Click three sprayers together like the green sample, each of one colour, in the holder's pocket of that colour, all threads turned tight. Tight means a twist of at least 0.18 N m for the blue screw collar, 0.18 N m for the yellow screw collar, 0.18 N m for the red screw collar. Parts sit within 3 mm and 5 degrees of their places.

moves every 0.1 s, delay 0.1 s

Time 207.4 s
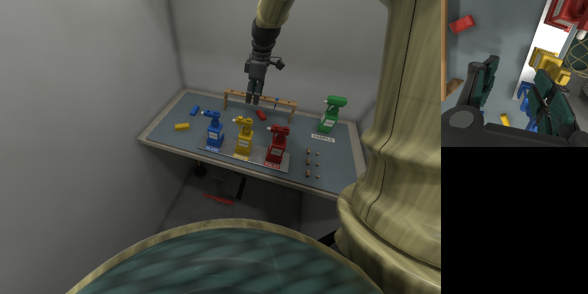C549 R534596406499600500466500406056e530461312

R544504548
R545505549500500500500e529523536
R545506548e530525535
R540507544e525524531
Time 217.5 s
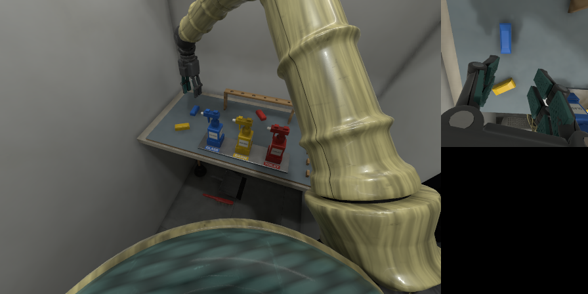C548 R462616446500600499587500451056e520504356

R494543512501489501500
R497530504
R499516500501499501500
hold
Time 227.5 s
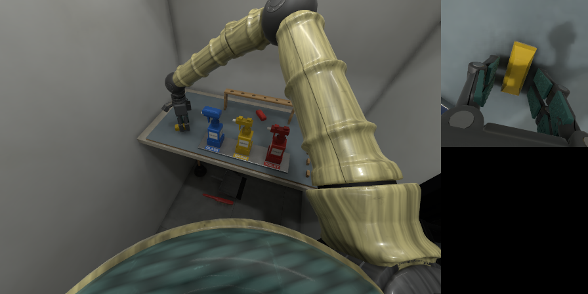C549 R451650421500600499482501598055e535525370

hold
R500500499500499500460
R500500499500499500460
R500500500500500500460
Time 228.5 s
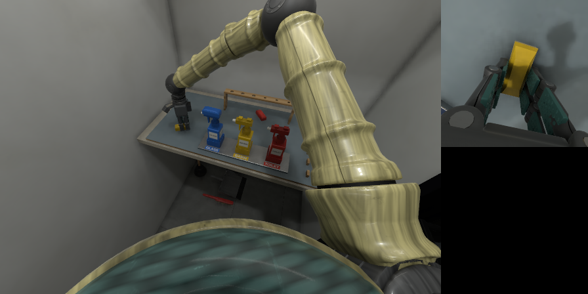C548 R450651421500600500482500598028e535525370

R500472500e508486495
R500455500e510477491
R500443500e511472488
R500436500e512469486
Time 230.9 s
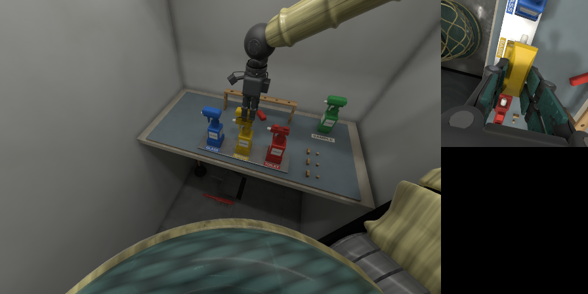C549 R525599381500600500535500594028e608480320

hold
hold
R499505500
R499509500500500501500
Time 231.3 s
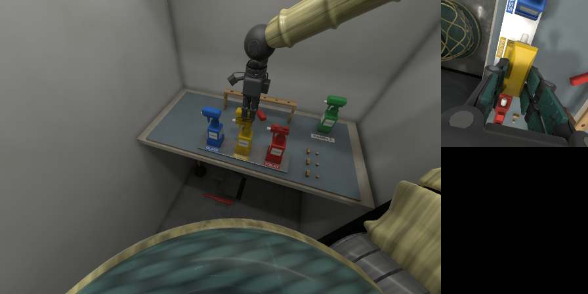C548 R525599381500600500535500594028e607480320

R499510500
R500510500
R500510499
R499508499
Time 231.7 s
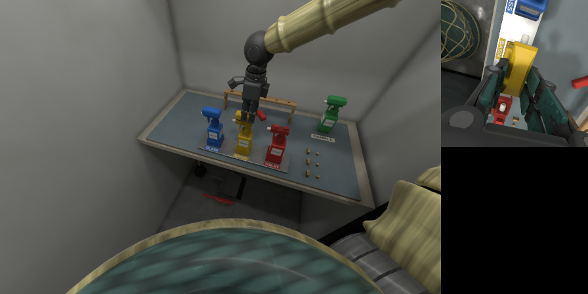C548 R525603381499600500535500594028e607481322

R499505500
hold
hold
R500498500
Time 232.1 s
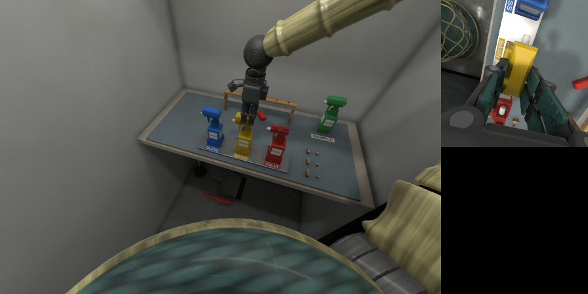C548 R524605381500600500535500594028e606481323

R500492499
R500492499
hold
hold
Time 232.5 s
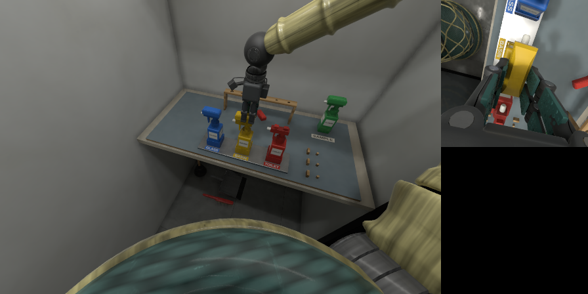C548 R525603381499600500535500594028e607481322

hold
hold
R499500499
R499504500
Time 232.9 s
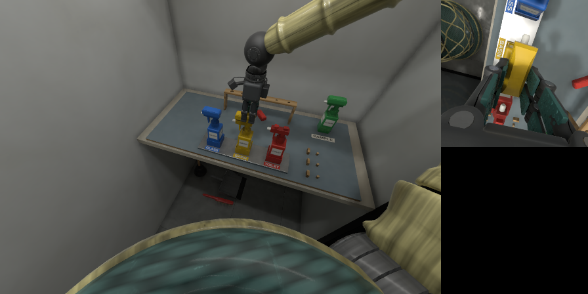C548 R525603381499600500535500594028e607481321

R500509501501501500500
hold
R500502500
hold
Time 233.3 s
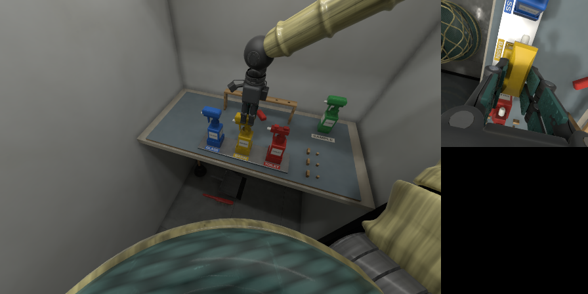C549 R525605381499600501536500593028e606481322

hold
R500502500
R501505500
R501507500
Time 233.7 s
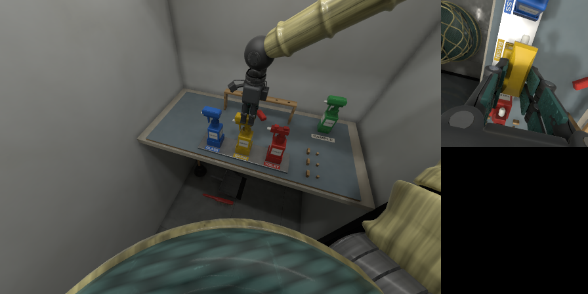C548 R524605381499600501536499593028e606481322

R501509500
R501509500
R500508500499500499500
hold
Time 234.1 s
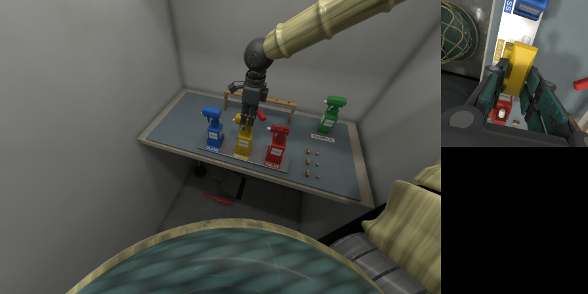C548 R525606382499600501536499593028e605481323

hold
R501507500
R501505500500500500517
R501504500
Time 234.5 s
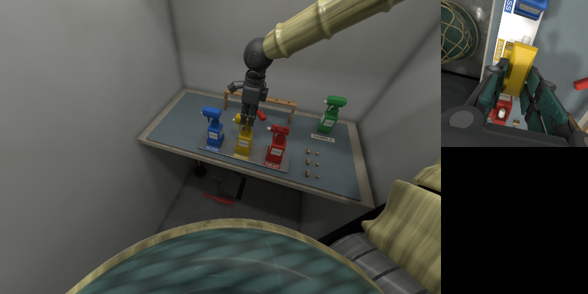C548 R525606382499600501536500593028e605481323

R500503500
R499499500
hold
hold
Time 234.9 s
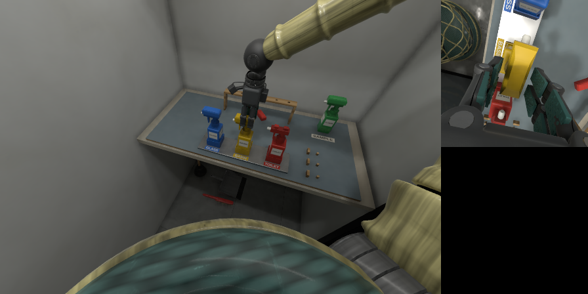C548 R525607381499600501536500593045e605481323

hold
hold
hold
R499487499
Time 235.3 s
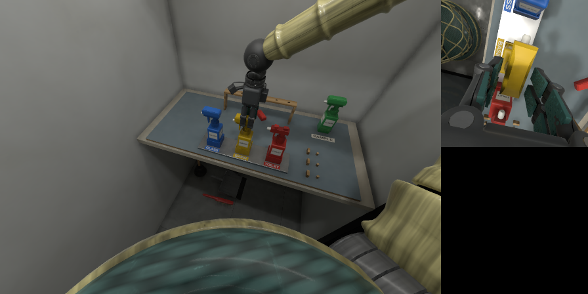C549 R525607381499600501536500593045e605481323

R500475500500500500526
R502467503501504499500e507492484
R505468507501509499500e505491484
R512478516503518499500e497487485
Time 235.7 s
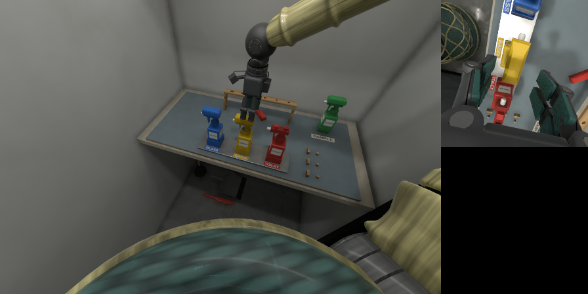C548 R525596382500600502540499592072e607479319

R518491524505528500500e488485488
R522499530508537501500e483484490
R526503536509542503500e479484492
R528508539510543505500e474485497
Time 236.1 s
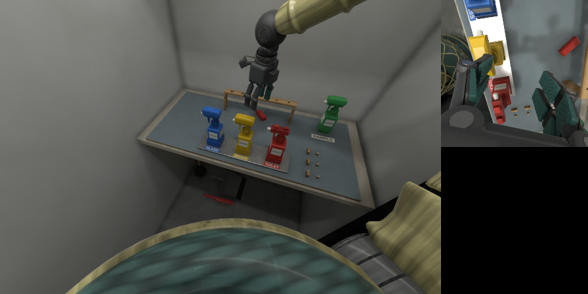C548 R534593393501600510576493564071e603473313

R529516542510544505500e468488505
R527528542510541505500e461494517
R525539543509537504500
R521547538507528503500
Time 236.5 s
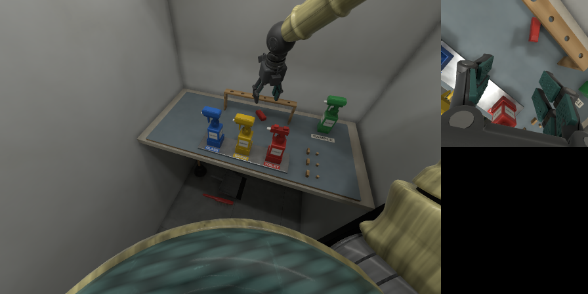C548 R546602411503597522600495505071e591469316

R518553533506521502500
R513555527504514502500e468524541
R509553522503508501500e476528539
R506543515502504500500
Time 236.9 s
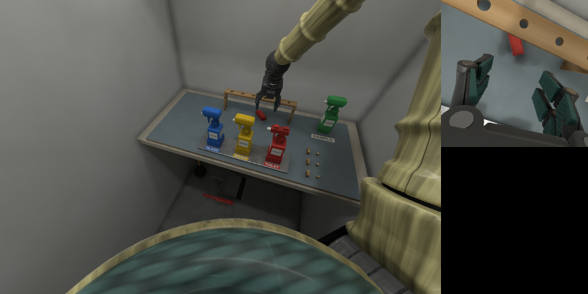C549 R554624425507596526597500476071e575476333

R502530509
R500516503
hold
hold
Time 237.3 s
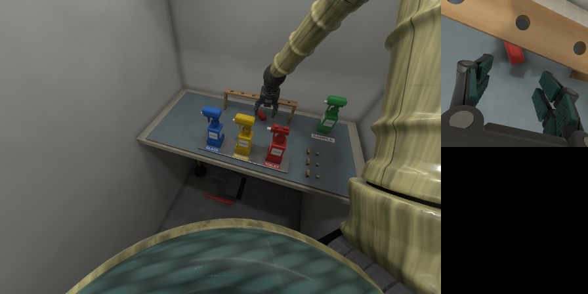C549 R555635429508596528597500474071e569484343

hold
R500510503499500501500
R501520506498500501500
R502527508
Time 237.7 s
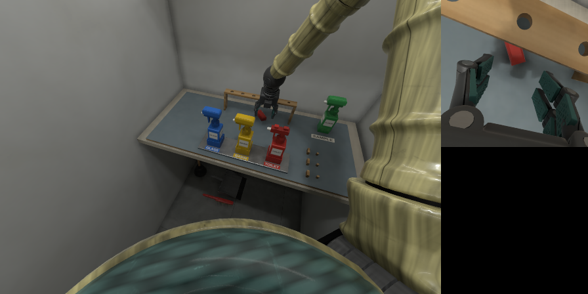C548 R555638430507596527597500474071e570486344

R502528508
R501521506500500500500
R500513503
R500506501
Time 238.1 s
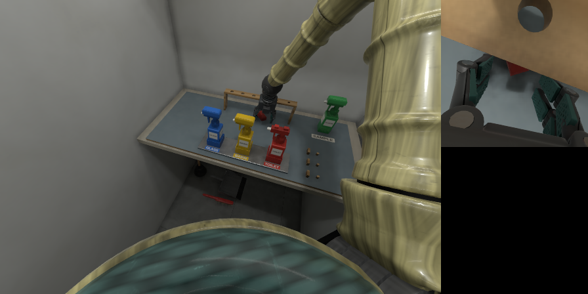C549 R556648433507596525597500474071e569494351

hold
hold
R500499499500500500460
R500500500500500500460
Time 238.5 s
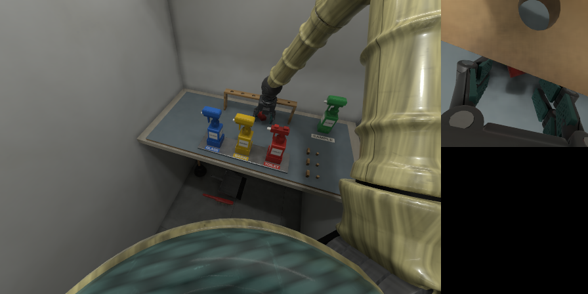C548 R556649433507596526597500474071e568495352

R500500500500500500460
R499500500500500500460
R499502499500500500490
R500505500499500500490e506504501
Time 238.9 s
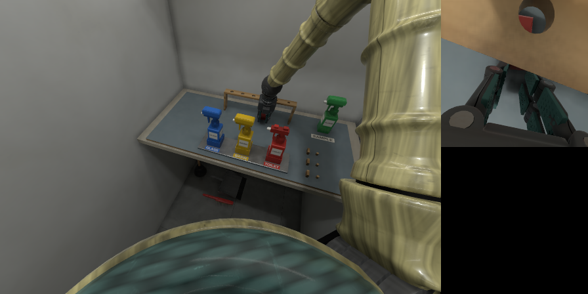C548 R556648434507596526597500474025e568494352

R501506501499500501480e510506502
R501505501
R501501501500500500500
R500500501
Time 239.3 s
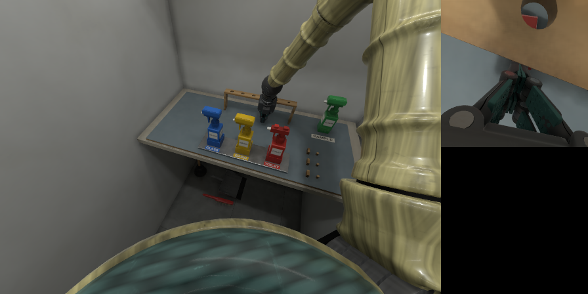C548 R556648433507596527597501474000e568494352

hold
hold
hold
R499493498499500500540
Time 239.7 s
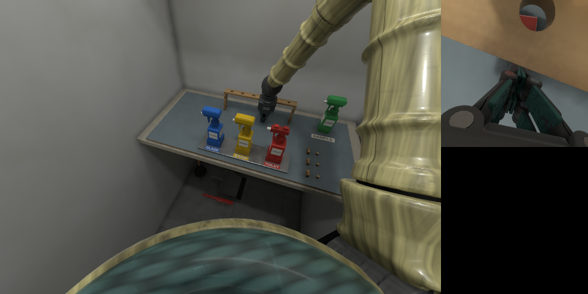C548 R556648433507596527597500474000e568494352

R499485496499500500540
R499477494500500500540
R498474492500500499540
R497475492500500499527
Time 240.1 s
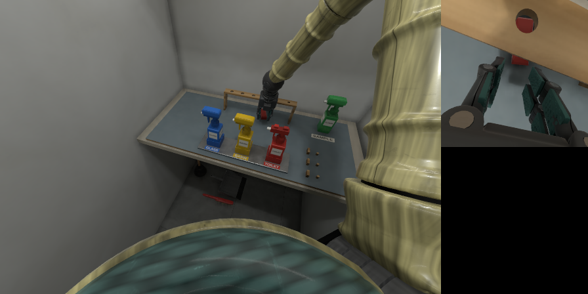C549 R555641431507596526597500474047e569490348

R498480494
R499489497e507494493
hold
hold
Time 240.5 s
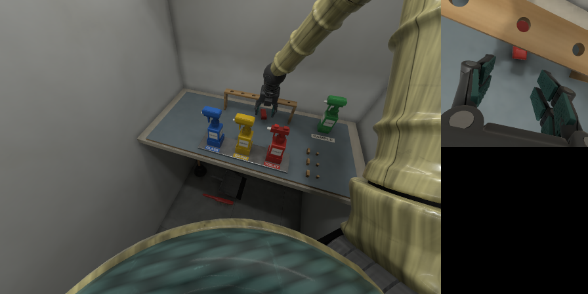C548 R555634429507596526597500474066e571485343

hold
hold
R499500499500500501500
R496503498501499502500e495500500
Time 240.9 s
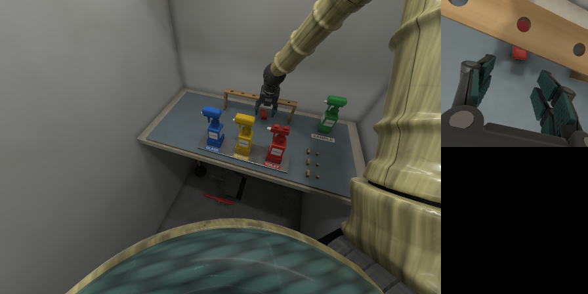C548 R555634429507596526597500474066e571485343

R493506497502497503500e487499501
R489508496503496503500e483499502
R488509496505496504500e480499503
R490511496507495504500e476499503
